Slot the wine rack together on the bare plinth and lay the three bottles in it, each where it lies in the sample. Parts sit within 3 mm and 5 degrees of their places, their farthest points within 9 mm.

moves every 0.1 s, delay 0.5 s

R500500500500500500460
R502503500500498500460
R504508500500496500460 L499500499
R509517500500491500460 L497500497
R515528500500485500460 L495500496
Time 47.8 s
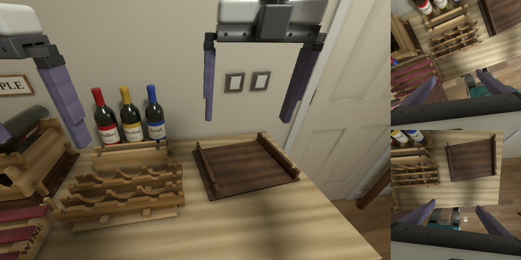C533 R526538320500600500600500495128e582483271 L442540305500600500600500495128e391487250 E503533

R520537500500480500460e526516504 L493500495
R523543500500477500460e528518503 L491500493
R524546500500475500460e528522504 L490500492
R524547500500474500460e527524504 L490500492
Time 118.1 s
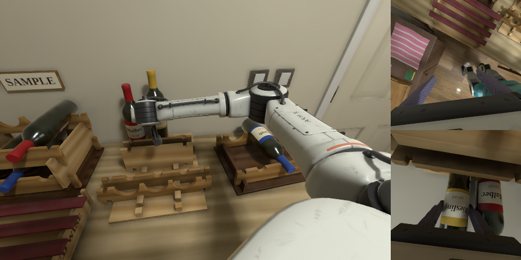C534 R463585405487551585401500485075e546543345 L406541225500600500573500568128e410494152 E457534

R505490498499503506500
R509491498498506510500e509498500
R513493498496509514500e512498501
R515496498495511517500e514500500
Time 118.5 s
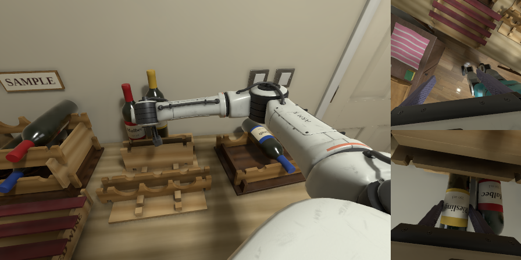C534 R463585405487550586401500485075e546543345 L406541225500600500573500568128e410494152 E457534

R517498498494512518500
R517495498495512519500
R520498496494513518500
R520498496494513518500
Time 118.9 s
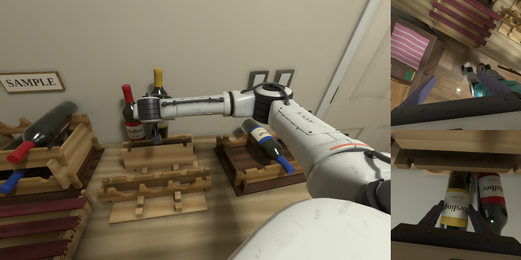C534 R465584404487552584401488492075e549544345 L405542225500600500573500568128e410494152 E457534

R522497495494513518500
R525498494494514517500
R526498493494514517500
R527498493494514517500
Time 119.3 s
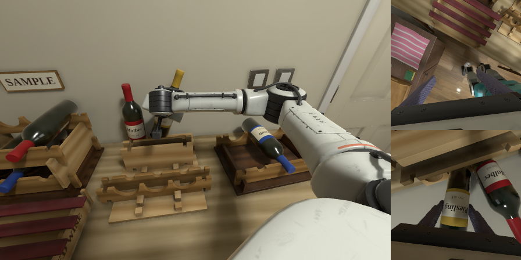C534 R473583404487557581409461513075e556544345 L405541225500600500573500568128e410493152 E457534

R528498493494515517500
R528498492494515517500
R528498492494515517500
R528498492494516516500
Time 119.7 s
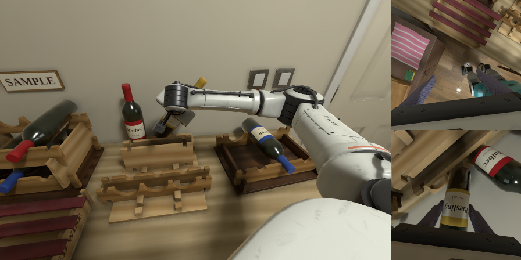C534 R482583403487561578425443533075e565545344 L405541225500600500573500568128e410494152 E457534

R528498492494516516500
R527498492494516516500
R528498493494516516500
R528498492493516515500
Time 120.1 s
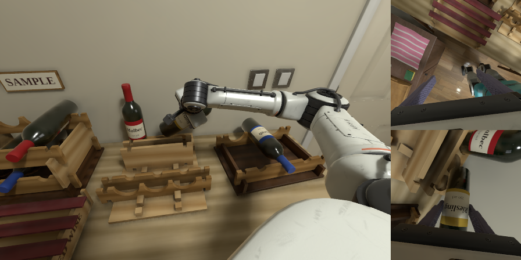C534 R495585400487566574456430556075e577546340 L405541225500600500573500568128e410494152 E457534

R528498492493517515500
R527498492494517515500
R528498493494517514500
R529498493494517514500
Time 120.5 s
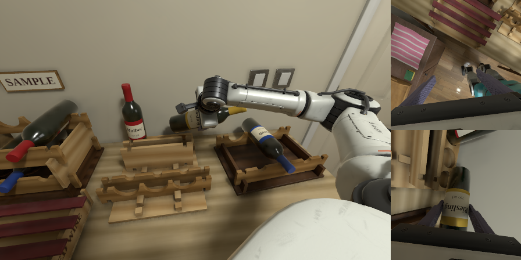C534 R506585397487570570485429569075e588545335 L405541225500600500573500568128e410494152 E457534

R527498492494517514500
R526499492494518514500
R524500493494518513500
R523502494494518513500
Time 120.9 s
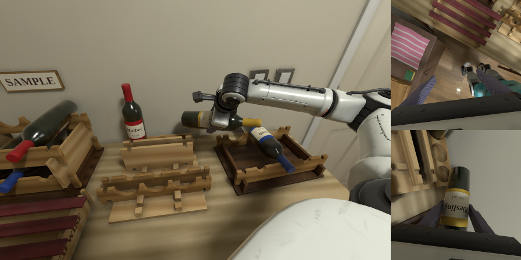C534 R520586394488575565524439575075e598542328 L405541225500600500573500568128e410494152 E457534

R521503494494518513500
R520503494494518513500
R518503494493518512500
R518504495493519512500
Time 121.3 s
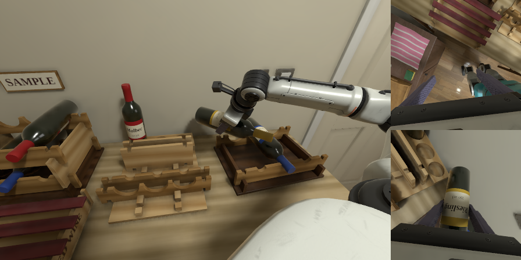C534 R530587392488579561552453571075e607538320 L405541225500600500573500568128e410494152 E457534

R518505495494519511500e507500490
R517505495495517510500
R513505496497513509500
R510507496497510506500
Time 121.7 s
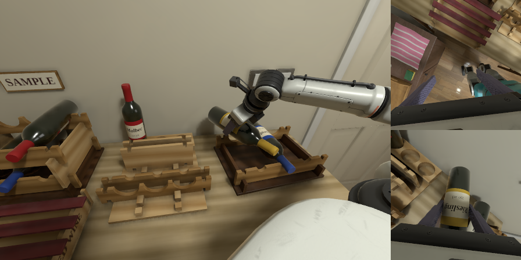C534 R541591389488583555581476554075e613536314 L405541225500600500573500568128e410494152 E457534

R506505497498506503500
R502502498
R500499498
R500496498501500500500
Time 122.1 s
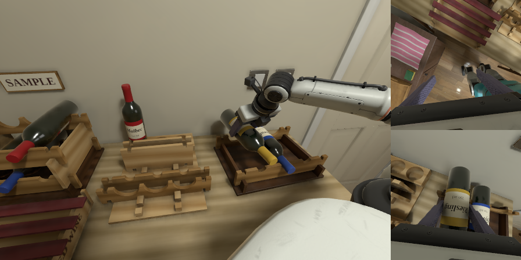C534 R548595388488586550595495531075e615536309 L405541225500600500573500568128e410494152 E457534

R500495499
hold
hold
hold
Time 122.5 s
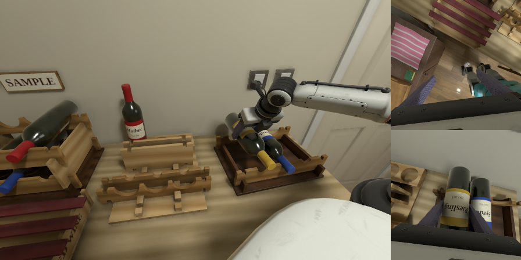C534 R551598387489587548597500523075e617535308 L405541225500600500573500568128e410494152 E457534

R499498499
R499501499
R499505498501501501500
R499508498
R500510498501500500500
R500510498
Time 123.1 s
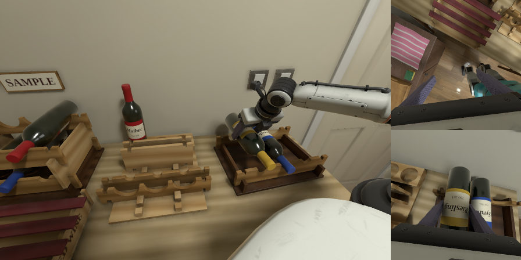C534 R551599387489587548597500523075e617535308 L405541225500600500573500568128e410494152 E457534

R500507499
R500504499
R500501499
R500499498
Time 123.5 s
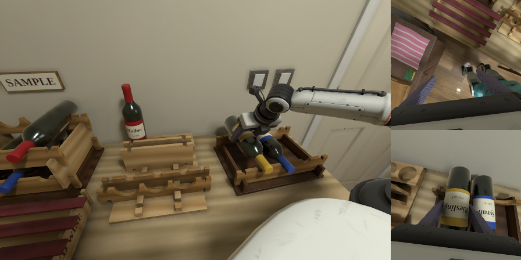C534 R550603387488586549597500523075e616535308 L405541225500600500573500568128e410494152 E457534

hold
hold
hold
hold
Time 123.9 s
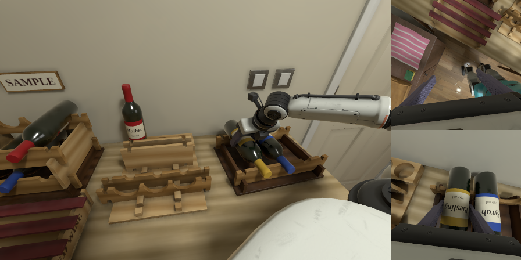C534 R550608387489587549597500523075e616535309 L405541225500600500573500568128e410494152 E457534

R500499500501500500510
R500499500501500500505
hold
hold
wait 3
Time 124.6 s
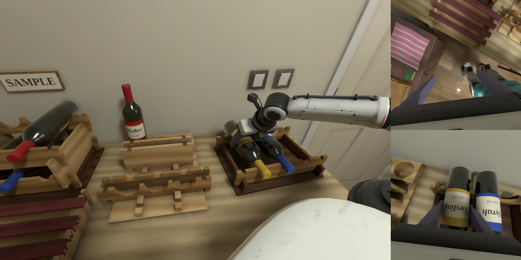C534 R550609388489587549597500523075e616535309 L405541225500600500573500568128e410494152 E457534

R500497499
R500492499
R498484499499498499500
R496478499498496498500
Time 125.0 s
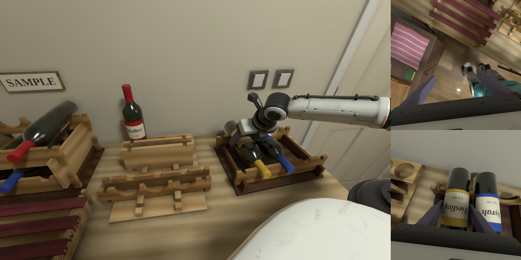C534 R550608388488586550597500523080e616535309 L405541225500600500573500568128e410494152 E457534

R491475498498492495500
R486474496497488492500
R478478495495483490500
R471484493494480489460
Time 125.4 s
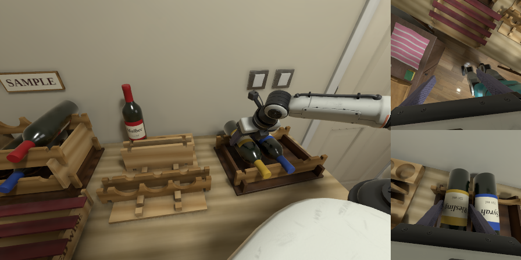C534 R550606388489586549597500523080e616535309 L405541225500600500573500568128e410494152 E457534

R463490492494479489460
R457495491495480490460
R453499490495480491500
R452500490494480491460
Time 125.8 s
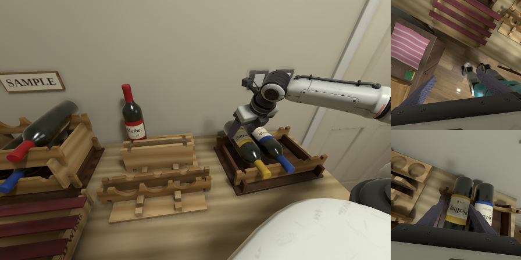C534 R545595386490589544592492537080e614535312 L405541225500600500573500568128e410494152 E457534

R451501490494480492480e454506530
R450501490494479493500e454501525
R451500490494479494500e453500521
R451500490494479494500e449501518
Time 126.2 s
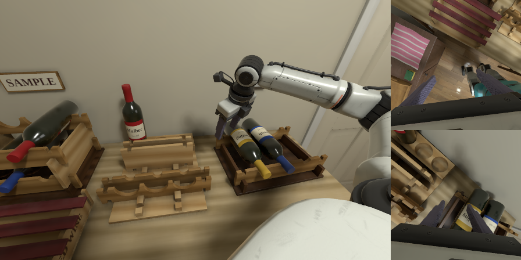C534 R528591382492594533574483565059e602540326 L405541225500600500573500568128e410494152 E457534

R450500490494479495500e448501514
R450501489493478496500
R452501489493478496500
R454501490494478497500
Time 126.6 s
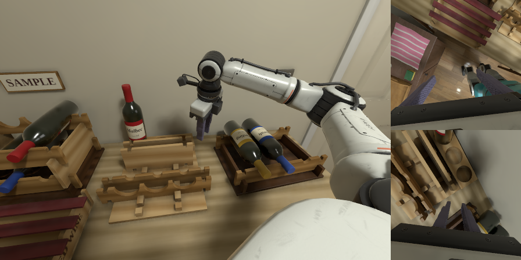C534 R507591378495598522547483586028e582543339 L405541225500600500573500568128e410494152 E457534

R461502492494480498500
R470504493495484498500
R481505496497490499500
R490504498499495500500
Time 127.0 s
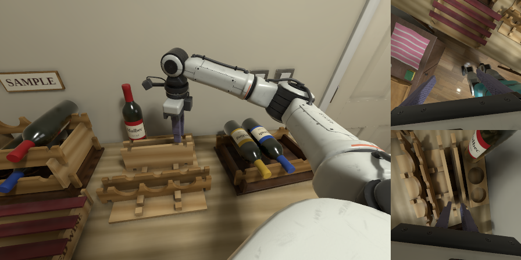C534 R487591374497599511520489598028e559543345 L406541225500600500573500568128e410494152 E457534

hold
R499501500
hold
R500500500
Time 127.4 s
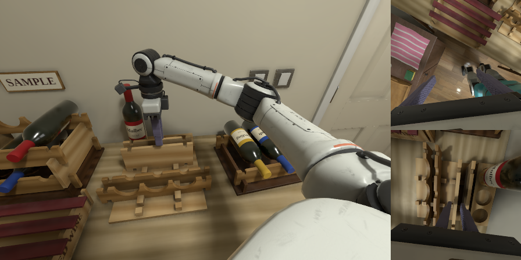C534 R470592370500600501490499599028e539542345 L406541225500600500573500568128e410494152 E457534

hold
hold
R500500501
R500501501
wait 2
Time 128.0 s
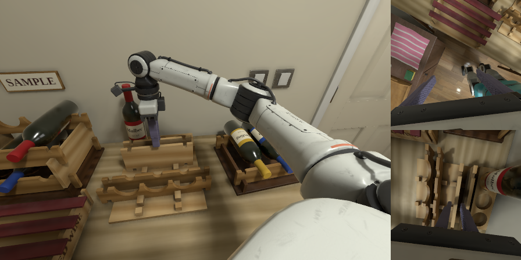C534 R468593369500600500485500599028e536542344 L405541225500600500573500568128e410494152 E457534

hold
R500504500
R500509500
R501517500
R500522500
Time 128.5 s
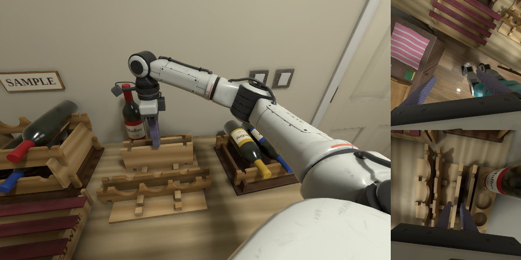C534 R468593369500600500485500599028e536543344 L405541225500600500573500568128e410494152 E457534

R500524500
R500521501
R501515501
R500508500
R500504499
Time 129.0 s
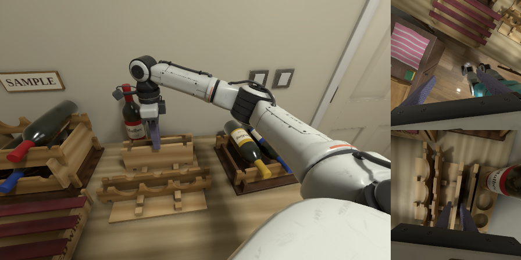C534 R468597369500600500485500599028e537545344 L405541225500600500573500568128e410494152 E457534

hold
hold
R500499500500500500472
hold
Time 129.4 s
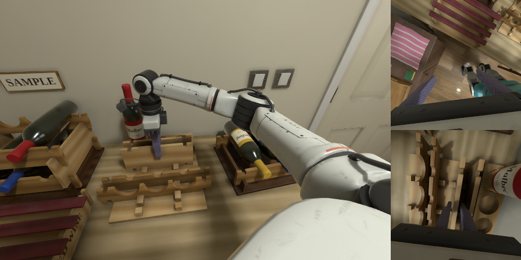C534 R468606370500600500485500599028e538549344 L405541225500600500573500568128e410494152 E457534

hold
hold
hold
hold
hold
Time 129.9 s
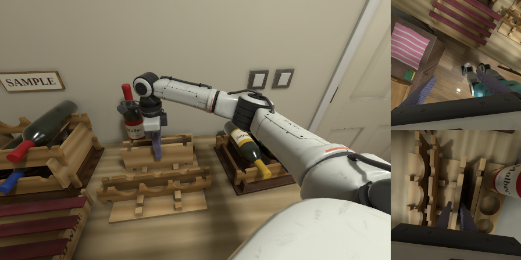C534 R468607369500600500485500599028e538549344 L405541225500600500573500568128e410494152 E457534

hold
R500496501
R500491501
R499482500
R500474500e500484501
R500469500e497483501
R500467500e497484500
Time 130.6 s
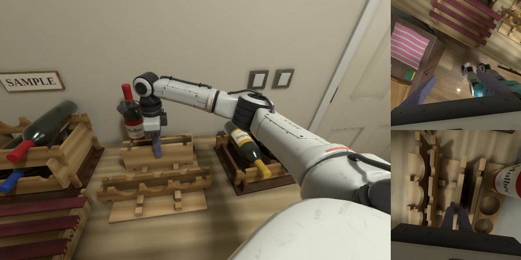C534 R468607369500600500485500599012e538549344 L405541225500600500573500568128e410494152 E457534

R500469499
R500471500
R500479500
R500487500
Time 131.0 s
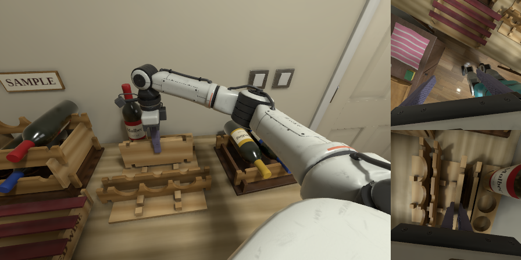C534 R468602369500600500485500599012e537545344 L405541225500600500573500568128e410494152 E457534

R500495500
R500498500
hold
hold
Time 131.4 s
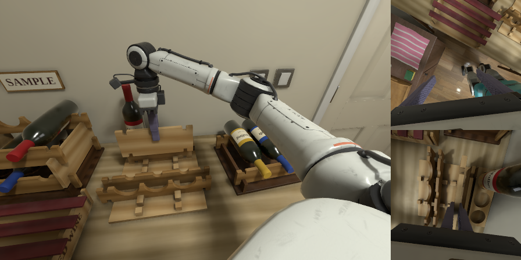C534 R468587369500600500485500599012e536539344 L405541225500600500573500568128e410494152 E457534

R505499499500502500500
R512499497500504500500e516497502
R523498494500508500500e529495503
R533496491500511500500e538497503
R542495489499514500500e547496501
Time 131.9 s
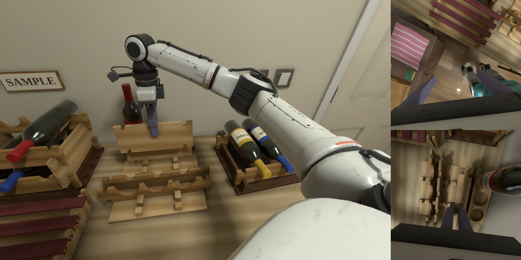C534 R468583369500600500485500599012e535537344 L405541225500600500573500568128e410493152 E457534

R549495487499517500500e551495498
R551495486499518500500e550500495
R551496486499518499500e549501491
R551495486499518499500
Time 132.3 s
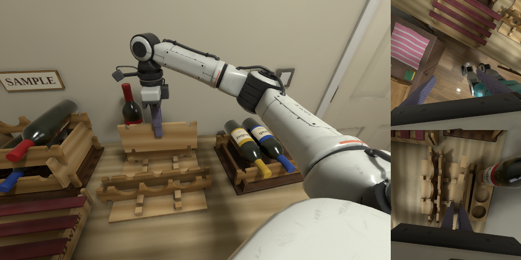C534 R473583368500600501492499600012e542536345 L405541225500600500573500568128e410493152 E457534

R552495486499518500500
R552495487499518500500
R552495487499518499500
R551495486499517499500
